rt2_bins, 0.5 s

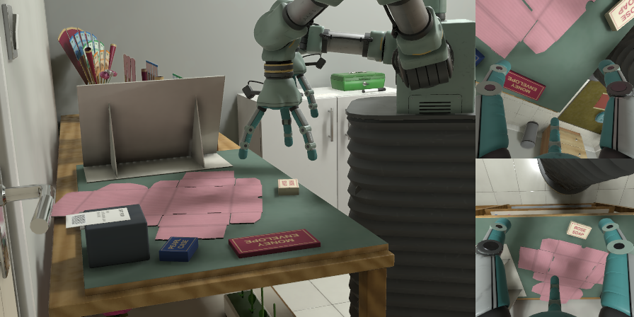R 381 66 203, 0 0 -100, 0 100 0, 142, tips 0 -82 147, 71 41 147, -71 41 147. L 338 384 170, -1 0 -100, 0 -100 0, 142, tips 0 82 147, 71 -41 147, -71 -41 147. Base. Camera 86 1588 439, 27 -94 -23, -96 -27 -4

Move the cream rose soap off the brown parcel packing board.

0 127 128 128 128 128 128 0 128 128 128 128 128 128 128 128 128 128 128 127 128 128 128 0 128 128 128 128 128 128 128 128 128 143 159 116
